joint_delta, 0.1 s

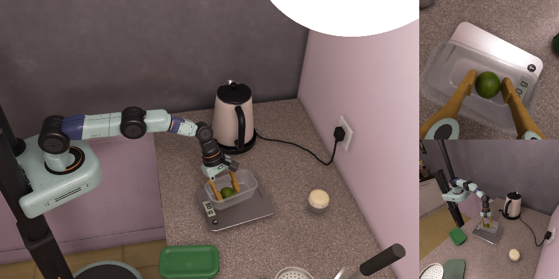R joints 28 76 38 -27 50 79, 450 -297 49, 10 -45 -89, -99 1 -12, 48. Torso joints 830. Camera -62 -942 1080, 41 59 -70, 82 -57 0

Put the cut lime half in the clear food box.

R500505497499498502515
